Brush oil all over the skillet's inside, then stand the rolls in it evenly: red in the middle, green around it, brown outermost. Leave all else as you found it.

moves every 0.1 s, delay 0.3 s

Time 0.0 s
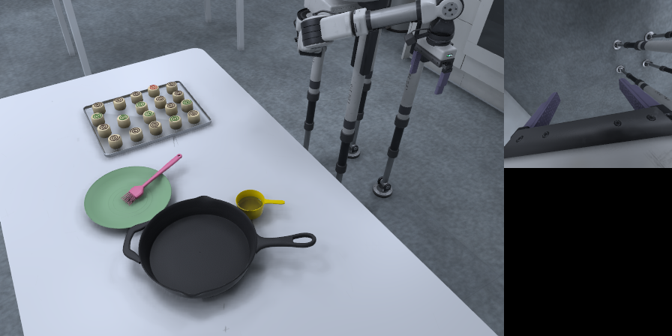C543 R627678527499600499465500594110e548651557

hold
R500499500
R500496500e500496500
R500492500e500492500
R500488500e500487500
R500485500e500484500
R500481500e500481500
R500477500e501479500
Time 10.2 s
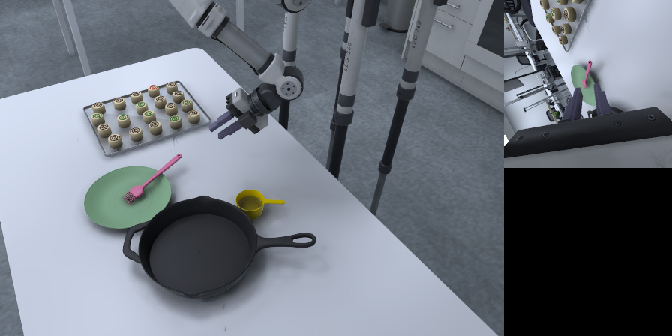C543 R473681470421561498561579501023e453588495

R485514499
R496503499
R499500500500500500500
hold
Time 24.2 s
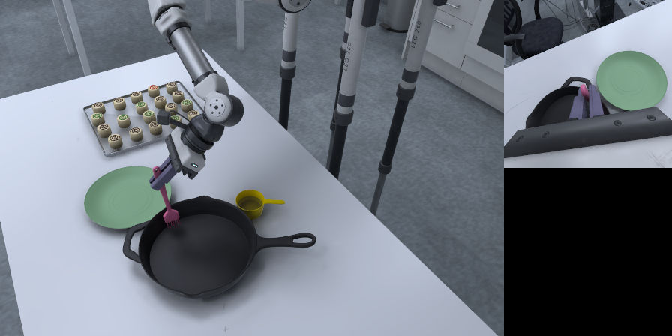C543 R446674415432568474465501594006e448593501

R512501446
R513501446
R515501447
R515501455
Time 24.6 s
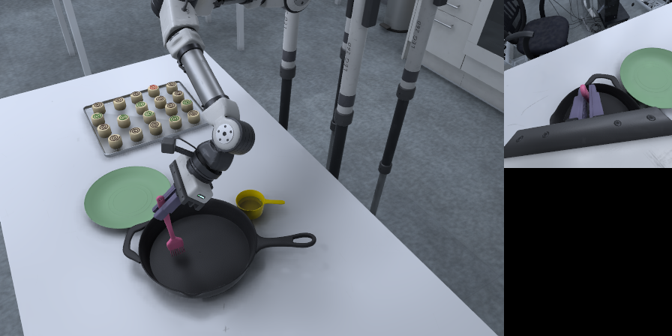C543 R451674394431568475466499594006e458599485

R504501490
R489501527
R475501549
R470501554e458484541
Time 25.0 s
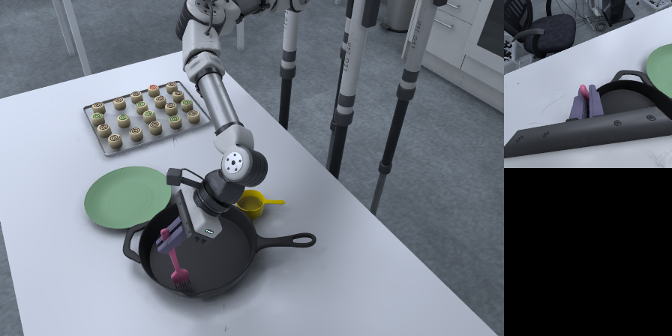C543 R456674373431568476466499594006e473606471

R469501553501501500500e462488542
R470501553e467487542
R472501554
R479501548
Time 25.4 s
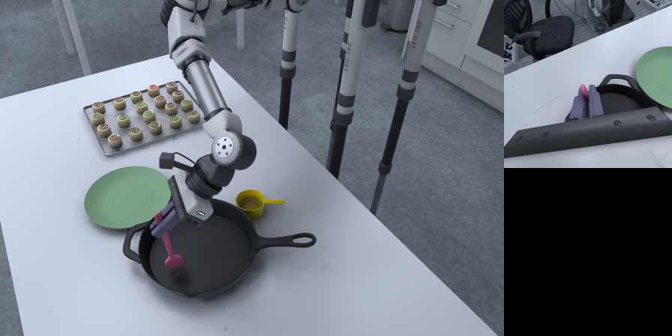C543 R450674388432568473465501594006e460601482

R493501512
R507501471
R513501445
R513501440
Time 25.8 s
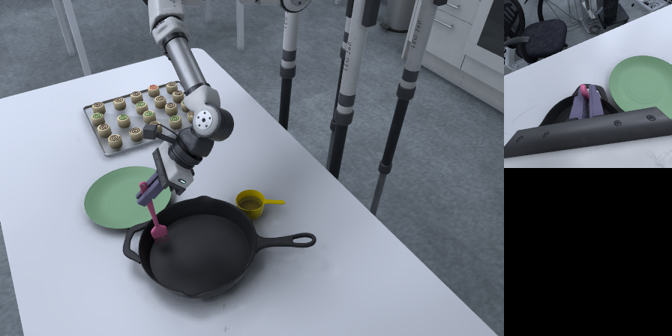C543 R439674408432568473465502594006e448595499

R514501440
R514501448
R504501485
R489501525
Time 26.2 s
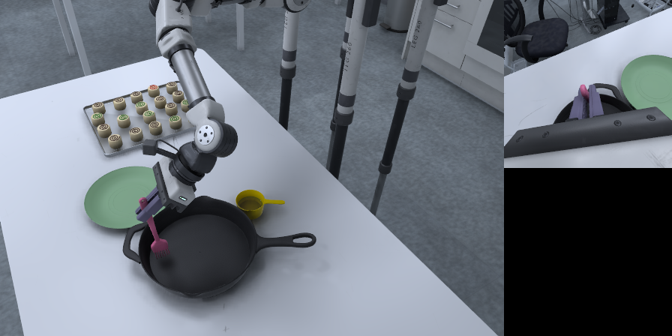C543 R442674392431568476466499594006e457600486

R477501551
R478497554
R490480536500500503500
R504460518499501506500
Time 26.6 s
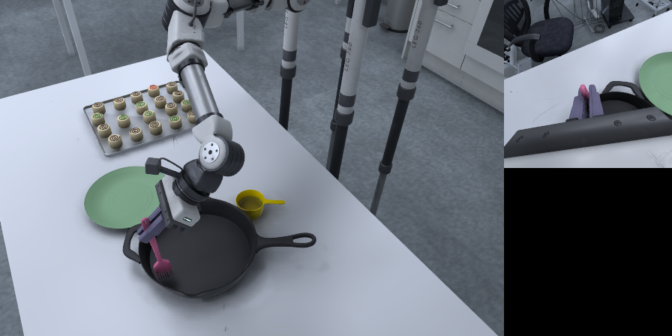C543 R444674384431568474466501594006e461602481

R519454511498501507500
R528463516499501506500
R537480522e502487505
R543494526500500501500e496504504
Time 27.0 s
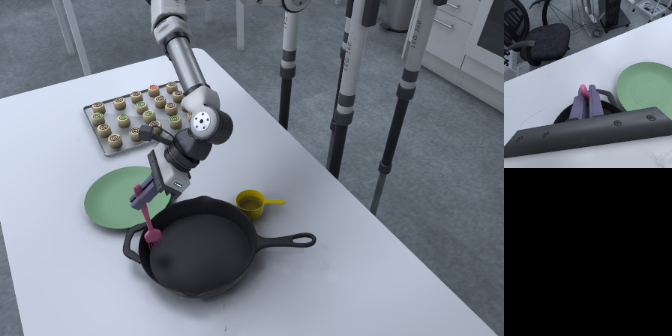C543 R440667399429565473465501594006e453593494

R546501528e496509501
R543501526e500504497
R528500517
R512501507
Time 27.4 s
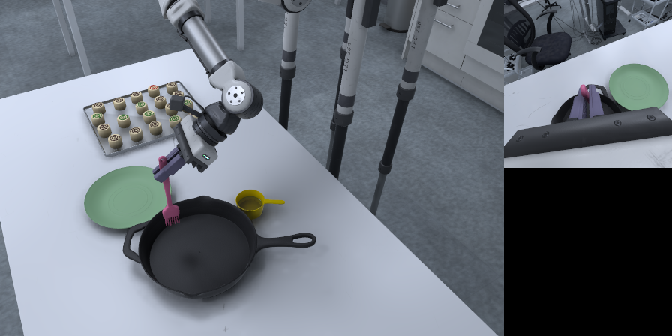C543 R453657408426561473466500594006e453587496

hold
hold
hold
R520500511
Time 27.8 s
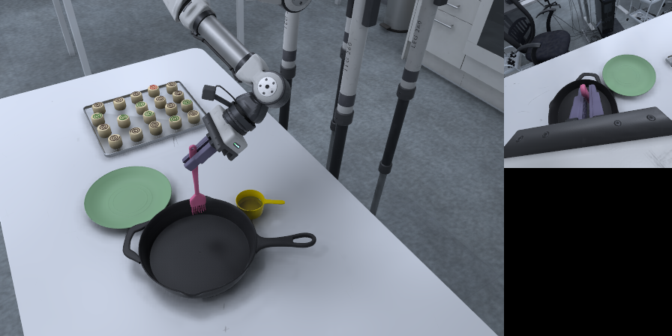C543 R465657415426561473466500594006e454588495

R539501523
R551501530
R549502530
R546506528
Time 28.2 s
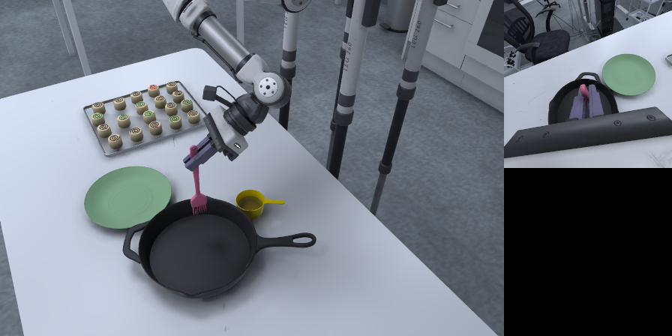C543 R467658416426561473466500594006e454588494

R540512524e521499478
R525522515e517502481
R510529506
R501534501e501525490
